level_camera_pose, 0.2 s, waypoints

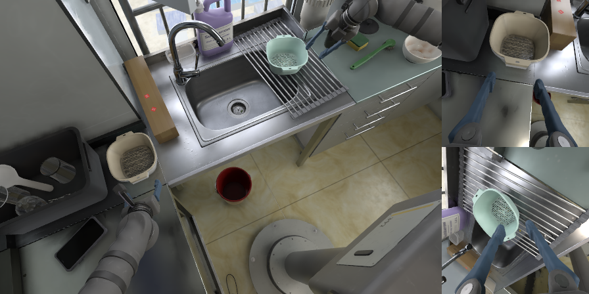R 334 754 745, -34 92 18, 83 39 -40, 50. L -307 815 203, -28 76 59, 90 0 43, 92. Camera 1701, -5 91 41, 100 5 0
R583688436466592518583539460050 L423704301472576559590500543092

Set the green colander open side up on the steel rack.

R586677435466592518583539460050 L427698295471578555589500546092
